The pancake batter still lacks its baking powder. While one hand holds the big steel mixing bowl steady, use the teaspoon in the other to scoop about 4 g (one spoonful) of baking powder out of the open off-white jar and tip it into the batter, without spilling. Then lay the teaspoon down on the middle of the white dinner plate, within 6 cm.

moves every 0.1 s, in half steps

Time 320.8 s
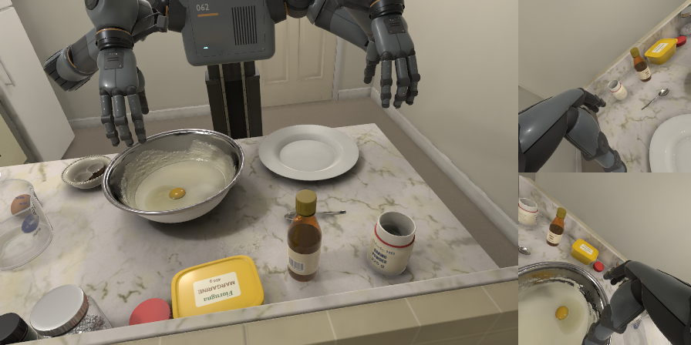C538 R431575390500600500515500401096t517487622i529606624m506607625r482607621e362572460 L552574410500600501486499599096t517513622i529394623m506393625r482393621e582577500

hold
Lm500502500
Lm500519499r501511502
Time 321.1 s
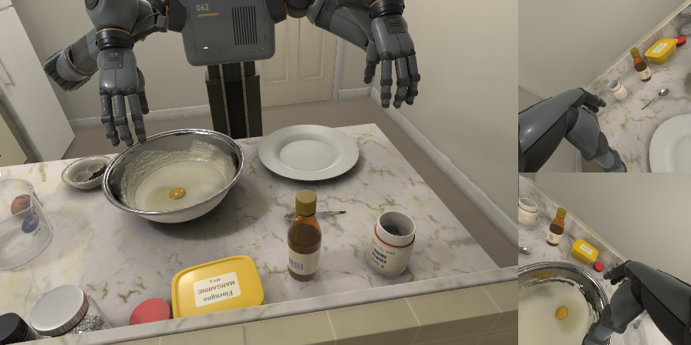C538 R431575390500600500515500401096t517487622i529606624m506607625r482607621e362572460 L552574410500600501486499599096t517513622i529394623m506395625r482393621e582577500

Lm500544486r504542495
Li500501500m500555464r505563468
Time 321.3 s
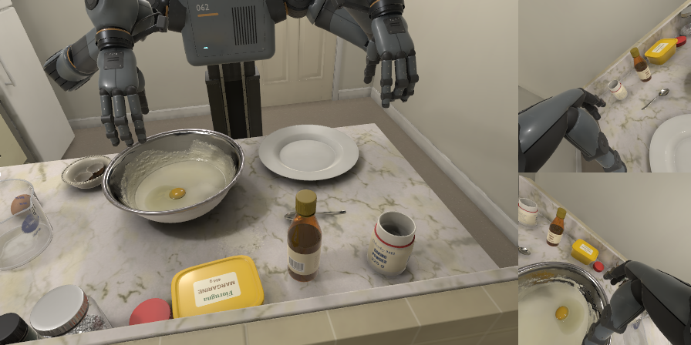C538 R431575390500600500515500401096t517487622i529606624m506607625r482607621e362572460 L552574410500600501486499599085t517513622i529394624m506428617r485424620e582577500

Lm500540458r503550450
Lm500517470r501523457
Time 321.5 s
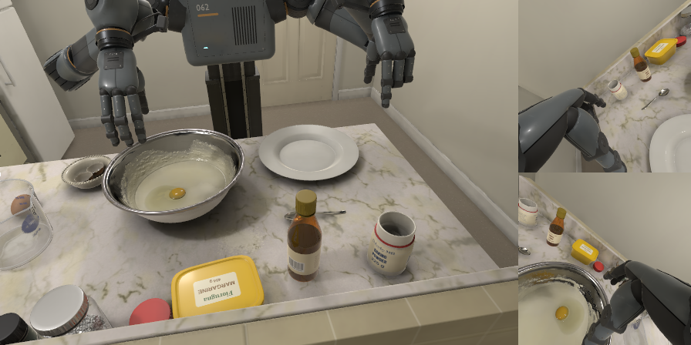C538 R431575390500600500515500401096t517487622i529606624m506607625r482607621e362572460 L552574410500600501486499599071t517513622i529395624m506454586r487459582e582577500

hold
Lm500502493r500501493
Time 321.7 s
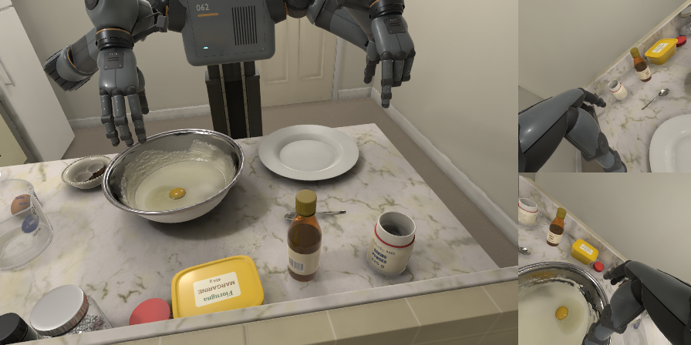C538 R431575390500600500515500401096t517487622i529606624m506607625r482607621e362572460 L552574410500600501486499599071t517513622i529395624m506456579r487461571e582577500

Li500501501m500501495r500499495
R496502502500496500500t500503501i500499501m500499500r500499500 L496506494t500494502i499511502
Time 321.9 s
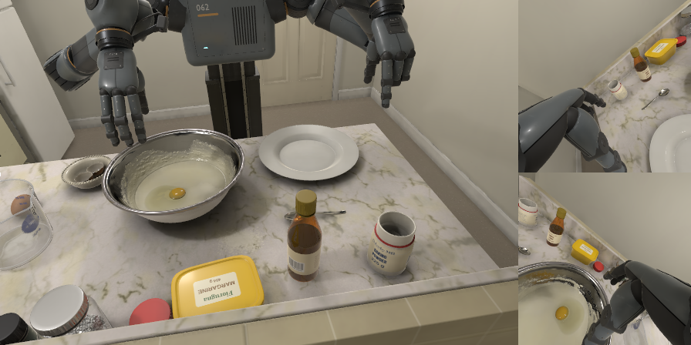C538 R431575390500600500515500401096t517487622i529606624m506607625r482607621e362572460 L552574410500600501486499599070t517513622i529396624m506457575r487460568e582577500

R488506506498488498500t500507502i500496501m500498500r500496500 L490516486498498500500t500489502i499516500
R480510510496478496500t500502501i500499501m500499500 L480532474498496500500t500488501i499513498
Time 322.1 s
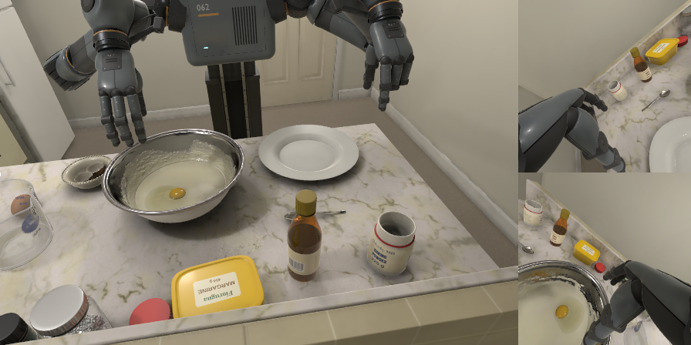C538 R430576391501600499521499402096t517491623i529603624m506606625r482604621e361572462 L551576408500600500485500599055t517505624i528409625m506457575r487460567e581578500

R472514512496470496500t500512503i500493502m500494500r501494500 L469548460498494500500t500489499i499510492
R466516514496466496500t500503500i500495500m500497500r500498500 L461558449496492498500t500490494i499511486
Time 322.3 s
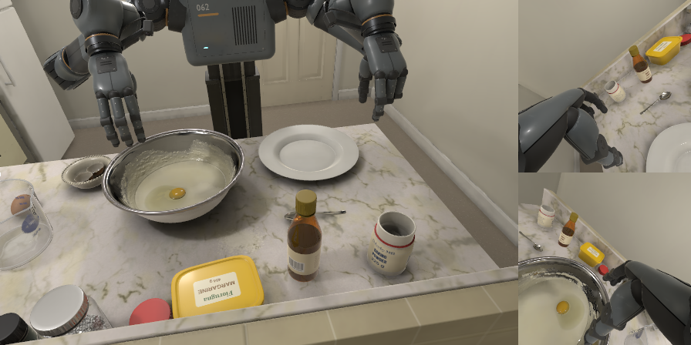C538 R427577393502600497533497406088t517496624i528599626m506603625r483601621e358574467 L547582403500600500483500598045t517498623i527416620m506457575r487460567e580579497

R466518514496466496500m500495500r500497500 L459564443496492498500t500488487i499510487
R468518514496464496500t500500499i500500499m500495500r500496500 L459568443496492500500t500489485i499508492
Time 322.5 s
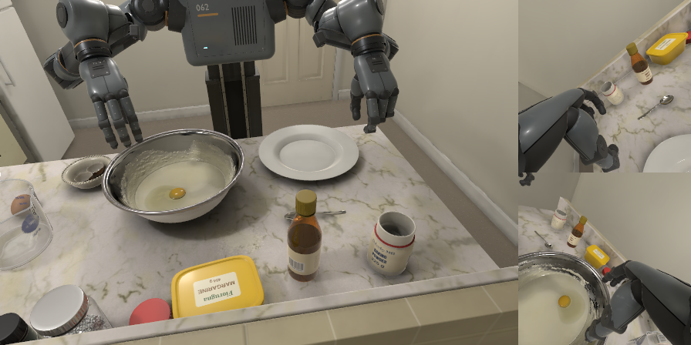C538 R423579394504600496545495411087t517496624i528598625m506601625r483600621e354575473 L543589396501600499480501598032t517489615i527423610m506457575r487460567e577581494

R468518514496464496500t500501499i500498499m500495500r500495500 L459568443494490500500t500490490i500504498
R468516514496466494500t500504500i500495500m500495500r500495500 L459568443494490498500t500490496i500505500
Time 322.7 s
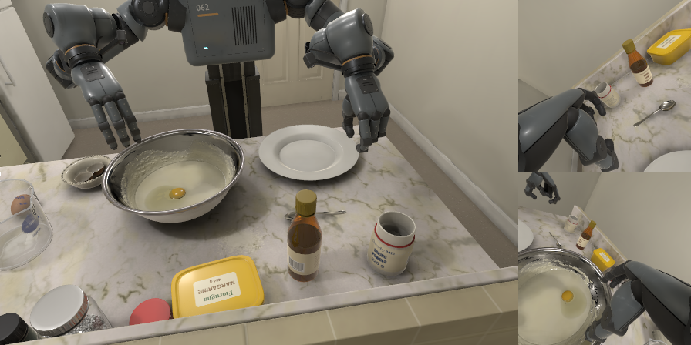C538 R420581395507600495557492418082t517498624i528596625m506597625r483596621e352577478 L538597390501600497476503597025t517483608i526426609m506457575r487460567e573584490

R468516514496466494500t500502500i500499500m500499500r500495500 L459568443494492498500t500496499i500505500
R466518514496464496500t500513501i500494501m500495500r501494500 L461570445494492500500t500496500i500505500
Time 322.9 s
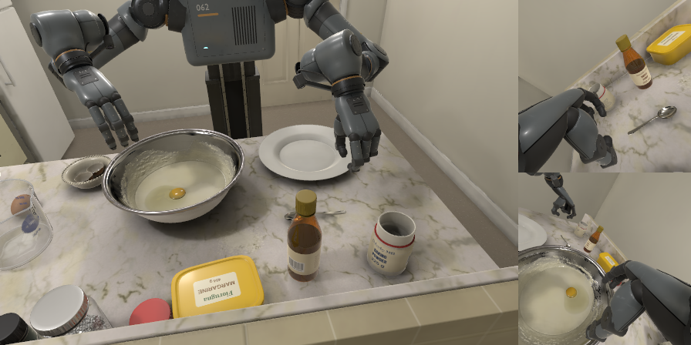C538 R416583397509599495567490427079t517499624i528595625m506596625r483593621e351578482 L534605384502600495473505596020t517480608i526429609m506457575r487460567e568586486

R466518512496464496500t500503500i500496500m500497500r500498500 L467572454496492500500i500505500
R468516512496466496500t500503500m500495500r500495500 L476574466t500498500
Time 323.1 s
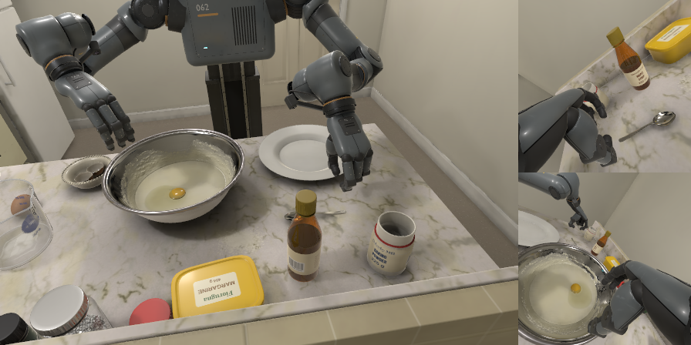C538 R412585398512599494576487437070t517505624i528590625m506593625r483591621e350580485 L530613379502600495470506595017t517478608i526432609m506457575r487460567e564588483

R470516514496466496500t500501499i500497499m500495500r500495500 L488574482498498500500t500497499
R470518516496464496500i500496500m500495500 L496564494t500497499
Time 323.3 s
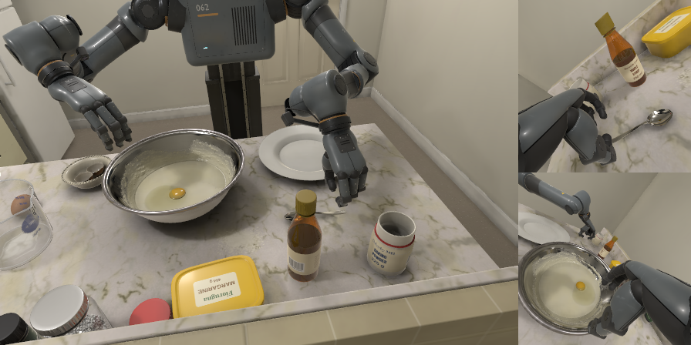C538 R409587400514599494584485448067t517506624i527589624m506590625r484587621e350581487 L529621377502600494470506595015t517476608i526433609m506457575r487460567e561591483

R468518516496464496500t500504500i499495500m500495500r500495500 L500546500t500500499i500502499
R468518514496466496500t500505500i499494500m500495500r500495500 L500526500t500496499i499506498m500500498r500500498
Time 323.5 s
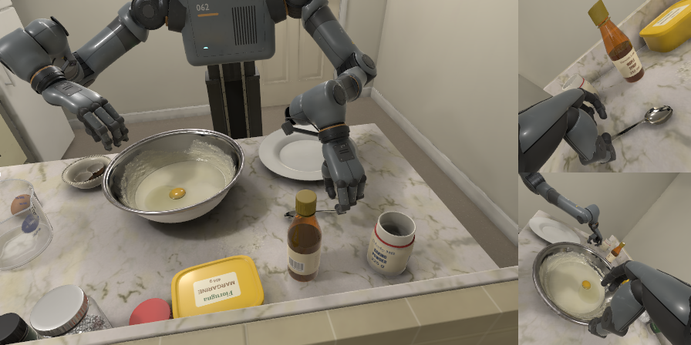C538 R406589401517598495590483460062t517507624i527586625m506587625r484585621e350582488 L529625377502600494470506595013t517476607i526434609m506457575r487460567e560592484

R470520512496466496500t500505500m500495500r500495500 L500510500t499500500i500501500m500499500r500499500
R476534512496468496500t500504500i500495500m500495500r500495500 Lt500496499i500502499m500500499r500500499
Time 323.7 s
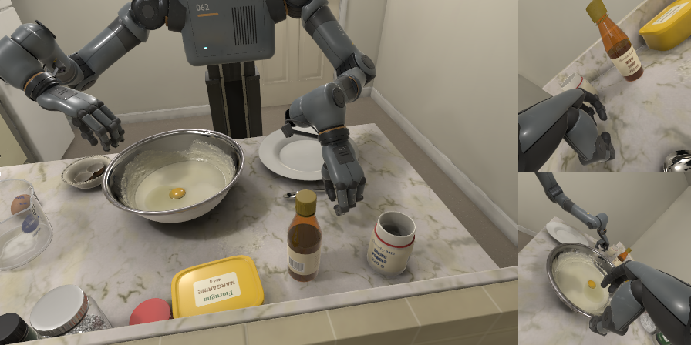C538 R402591403519598495594480472056t517511624i527582625m506583625r484581621e351583488 L529626377502600494470506595011t517474607i525436608m506456574r487459566e560593484

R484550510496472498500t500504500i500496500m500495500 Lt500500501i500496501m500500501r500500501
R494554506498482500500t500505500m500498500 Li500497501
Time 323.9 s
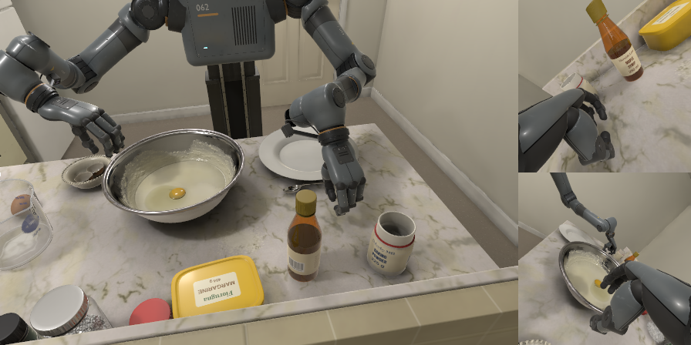C538 R401598403521598496596479482051t517513624i527580625m506580625r485579621e352585488 L529626377502600494470507595011t517473607i526435608m506456574r487460566e560593484

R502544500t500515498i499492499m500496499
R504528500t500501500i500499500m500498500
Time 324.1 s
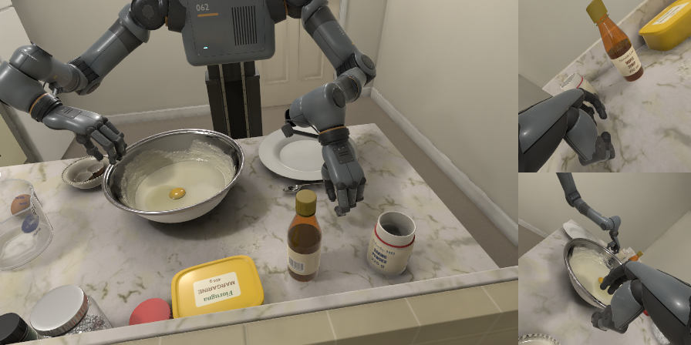C538 R402602403520598496596479483040t517521623i526576624m506579624r485579621e353587489 L529626377502600494470507595012t517474608i526433609m506456575r487460567e560593484

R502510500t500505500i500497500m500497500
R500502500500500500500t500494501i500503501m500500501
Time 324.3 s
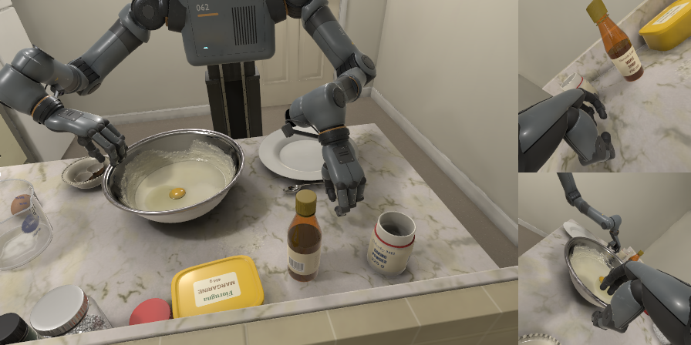C538 R402602403520598496596479483040t517520623i526576624m506578624r485579621e353587489 L529625377502600494470507595012t517474608i526433609m506456575r487460567e560593484

hold
Ri500502500m500501500
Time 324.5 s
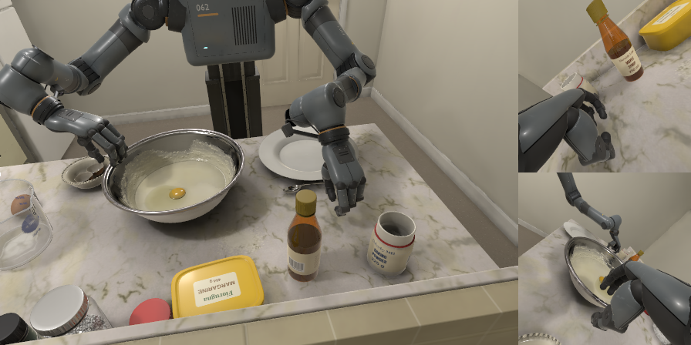C538 R402603403520598496596479483045t517516624i526578625m506578625r485579621e353587489 L529625377502600494470507595012t517474608i526433609m506456575r487460567e560593484

L494496508502500500500t500502500i500498500
L486490520506498500500t500501500i500499500e506496500
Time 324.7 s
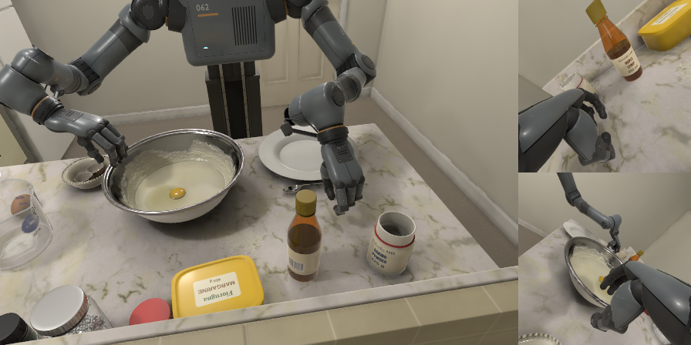C538 R402603403520598496596479483046t517515624i526578625m506578625r485579621e353587489 L528625379502600495470505595013t517475608i526432609m506456575r487460567e560593484

L475484536510498500500t500506500i500495500
L467476550514500500500t500504500i500498500
